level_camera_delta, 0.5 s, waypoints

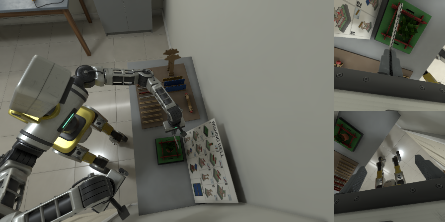R -156 674 -17, 0 100 -1, -50 0 -86, 110. L 79 942 274, 5 99 -14, -95 0 -32, 3. Base. Camera 1123, 4 92 40, 100 -4 0

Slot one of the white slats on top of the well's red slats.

R500500500500500500500 L525551465500522500497 B500500500
